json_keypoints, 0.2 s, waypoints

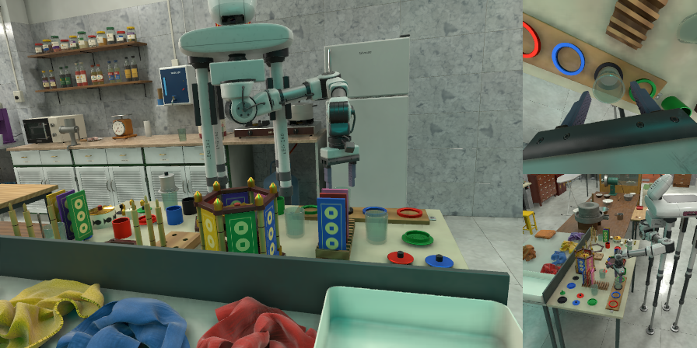R 517 307 105, -1 0 -100, 35 -94 0, 71. Base. Camera 1581 83 416, -97 -2 -24, 0 100 -8
{"arm": {"points": [518.0, 307.7, 224.7, 501.6, 350.1, 104.7, 533.1, 264.6, 104.7]}, "base": [0.0, 0.0, 0.000]}

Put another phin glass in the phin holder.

{"arm": {"points": [532.5, 289.4, 244.7, 512.8, 335.9, 124.7, 551.0, 242.3, 124.7]}, "base": [-0.1, 0.0, 0.000]}
